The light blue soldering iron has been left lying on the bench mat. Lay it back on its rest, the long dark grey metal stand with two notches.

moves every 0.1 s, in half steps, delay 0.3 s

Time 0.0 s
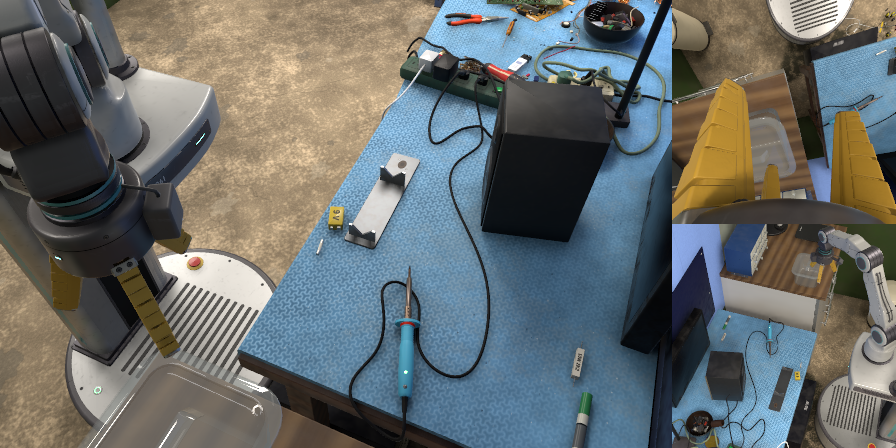C549 R447611326500600500541500591101e418537384

hold
R513504508500492500500
R533508524500480500493
R556516540500466500500
R575526551500454500492
R584536554500444500500
R586546555500440500494
R583556548500440500500
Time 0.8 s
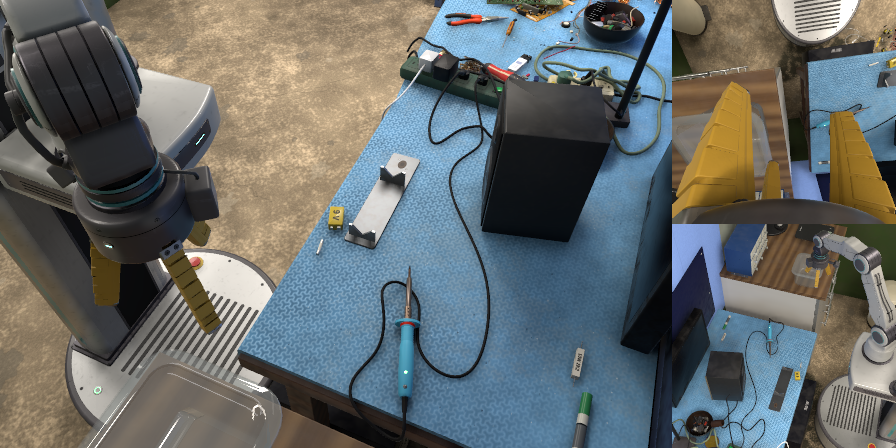C549 R458615334500600500519500598090e423537387

R581566539500440500494
R578574533500440500500
R575580526500442500494
R568586519500442498500
R563590514498444498494
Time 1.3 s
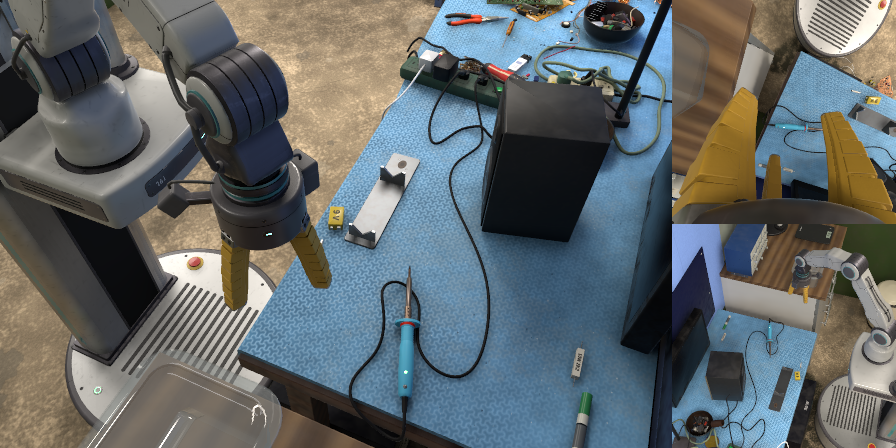C549 R481631346500600500463499593080e437544388

R561594512498444498500
R561594510500446498494
R562592508500446500500
R563590510500444498495
R563588510498446498500
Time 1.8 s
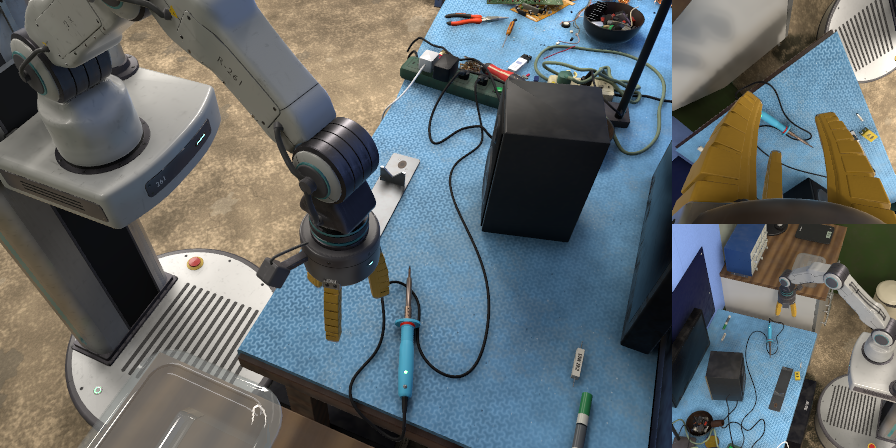C549 R500658351499600500418499557067e453560385

R563582510498448498497
R554566507500458498500
R539546506500470500500
R524524504500482498500
hold
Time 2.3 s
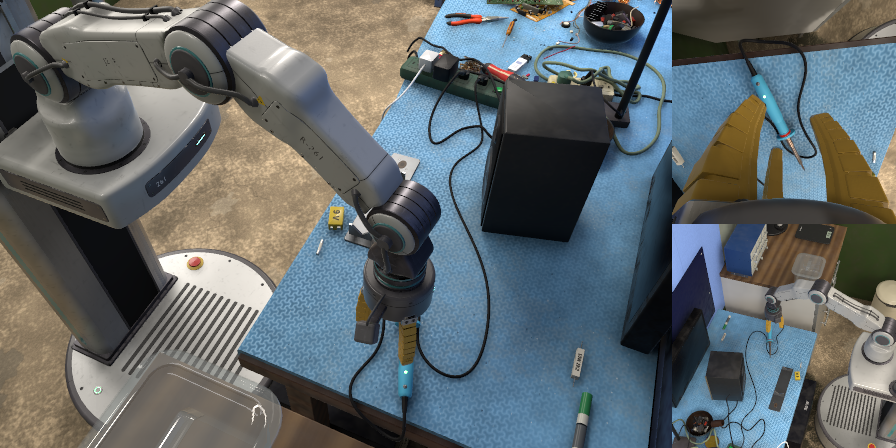C549 R515678354499600500402499518062e466585384

hold
hold
hold
hold
R498498498500500500500
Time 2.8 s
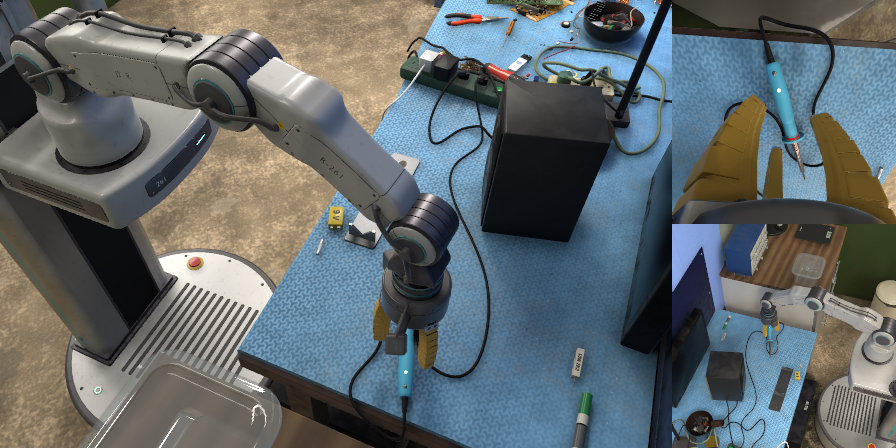C549 R518681354500600500401500510062e467590385

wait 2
R498502500
R502516500
R504530501500500500497
R504536501
R502536500
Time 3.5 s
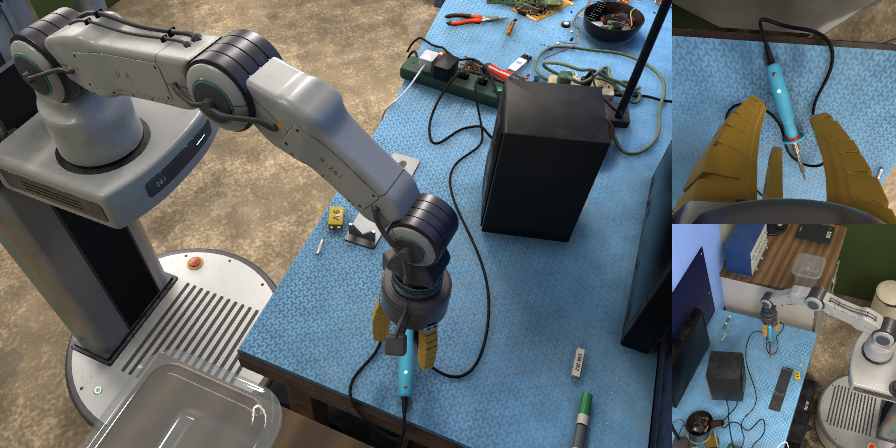C549 R518682354500600500401500510062e467591384

R500532500
R498526500
R498514498
hold
hold
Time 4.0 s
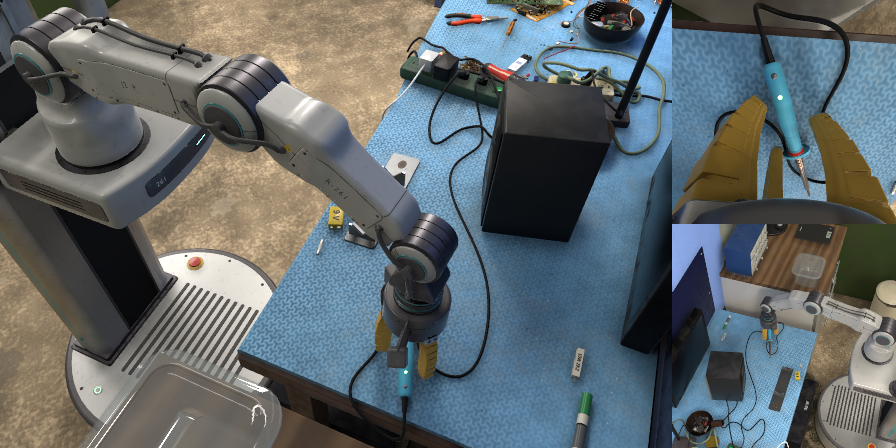C549 R519691354500600500401500510060e469599384

R500498500500500500460
R500498500500500500460
R500500500500500500460
R498500500
R498500500500500500460
R498498500500500500460
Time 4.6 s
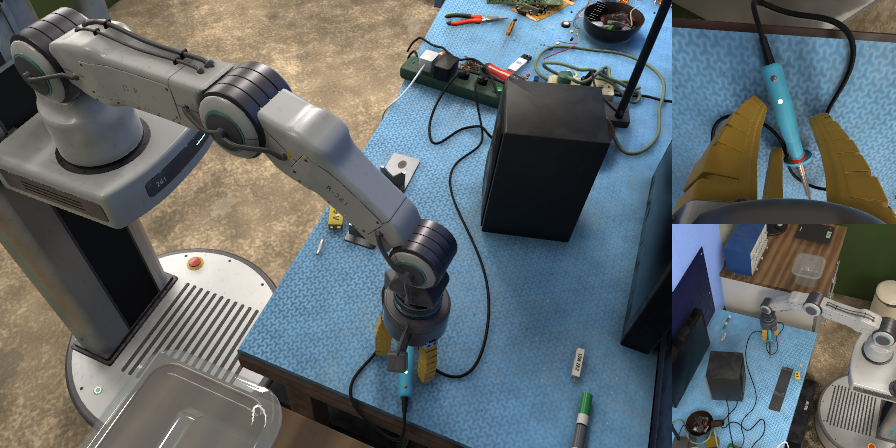C549 R519692354500600500401500510057e469600384

R500498500500500500490
R500498500500500500490
R500500500500500498490
R500500500500500498490
R498500500500500500490
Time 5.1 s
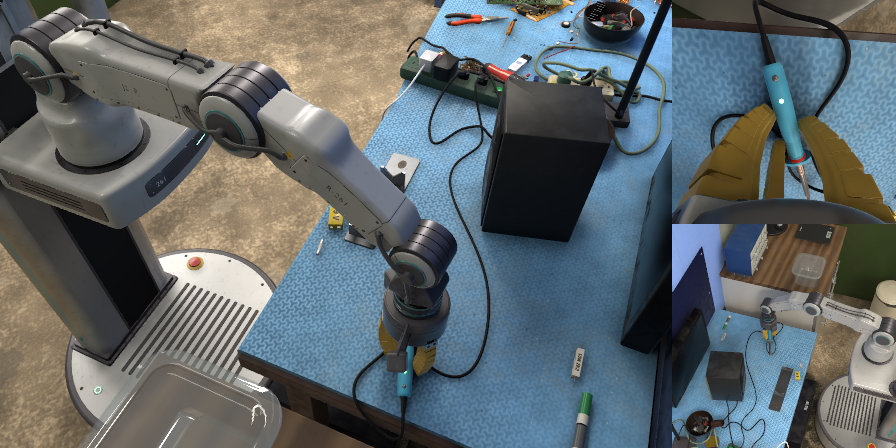C549 R519692354499600500401499510031e469600384

R498500500500500500490
R500500500500502500490
R500500500500502500490
R500502500500500500490
R500502500500500500490
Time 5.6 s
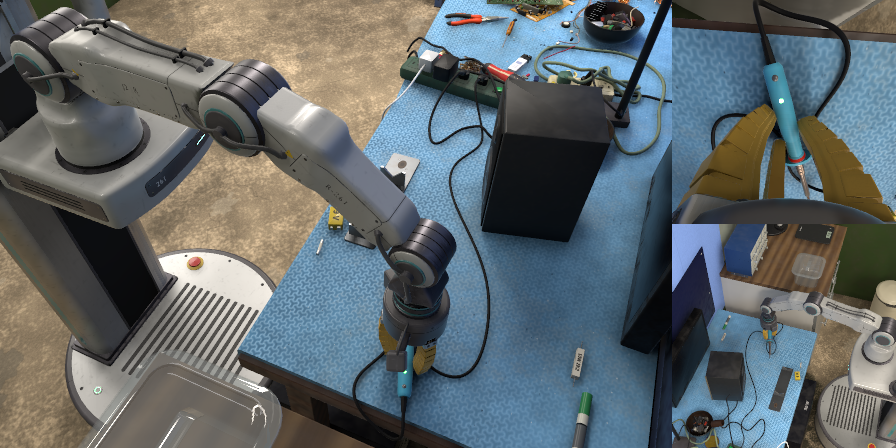C549 R519692354500600500401500511030e469599384

R498502500500500500490
hold
R500502500500500500490
R500502500500500500490
R500502500500500500490
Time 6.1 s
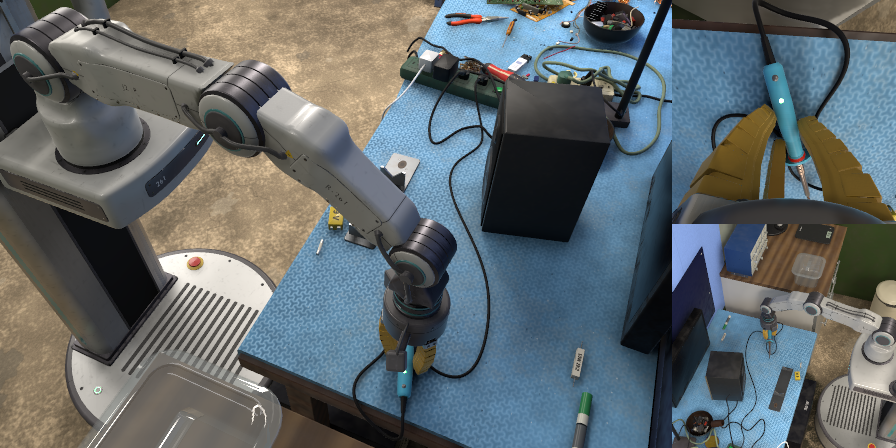C549 R519692354500600500401500511030e469599384

hold
hold
R497488504
R497474506
R497458508
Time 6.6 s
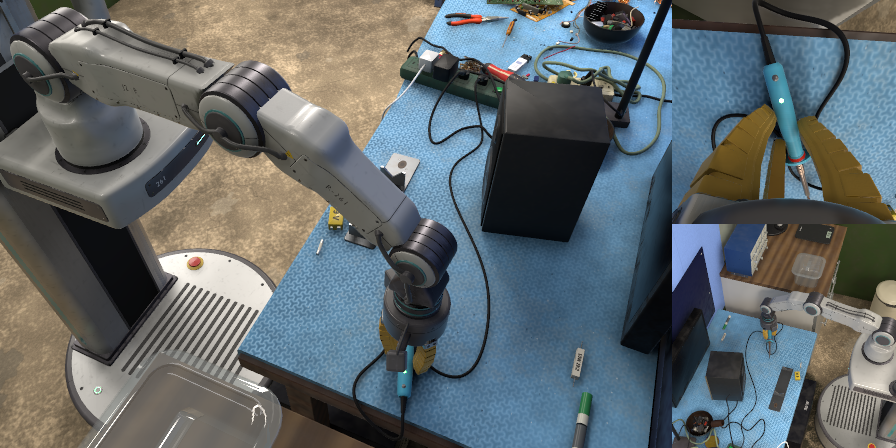C549 R519692354499600500401499511029e469600384

R494454511
R494460509
R497472508
R497486504
hold
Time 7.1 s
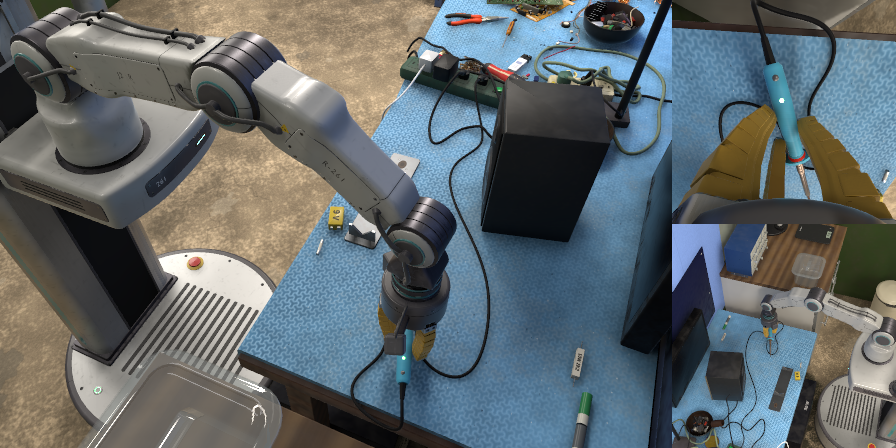C549 R518683356500600500401500511029e468589385

hold
hold
R496482513
R491464533500502500500
R488460559500506500500
R485468581500510502500
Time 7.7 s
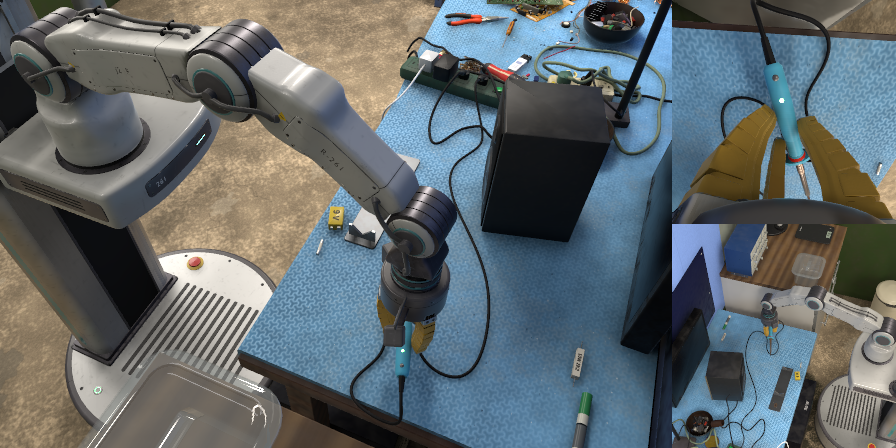C549 R518681357499600500401499511029e467586386

R485480593502512502500
R484490597502514502500
R484498599502514502500
R486498599500514502500
R486498599500514502500
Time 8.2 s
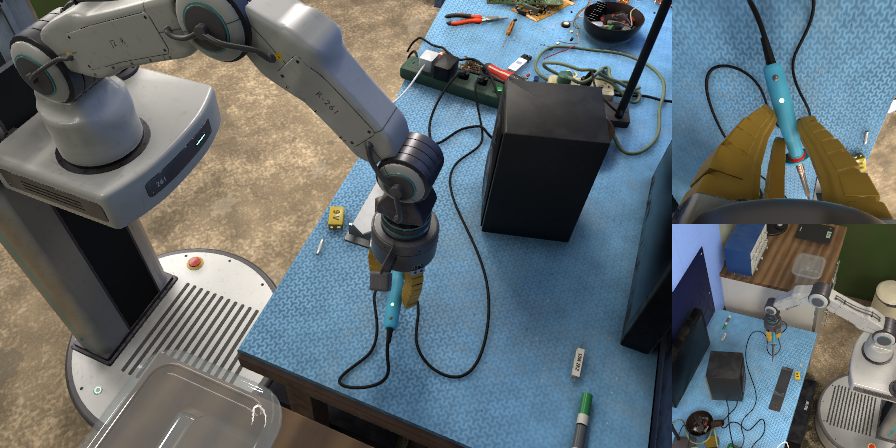C549 R514673376499600500402499518029e467570398

R486500597500512502500
R487502595500512502500
R487504593500512502500
R486514585500512502500
R488526571500510502500
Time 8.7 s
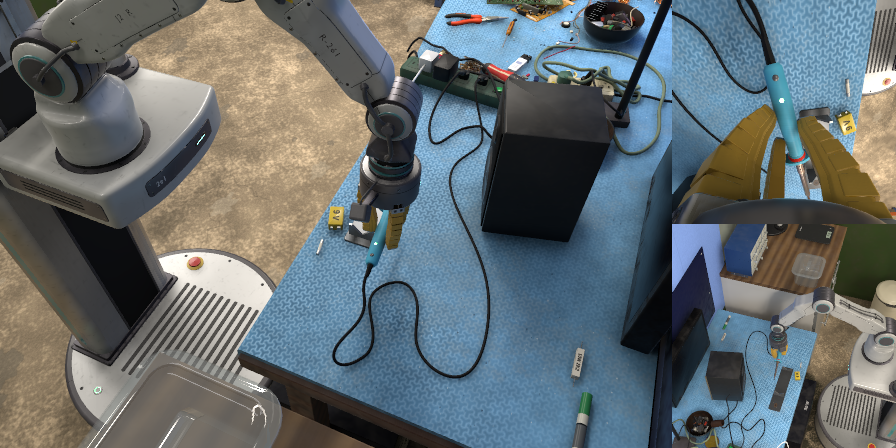C549 R511673403498600500405498531029e468563414

R493534545500506502500
R496532522500504500500
R499520506
hold
hold
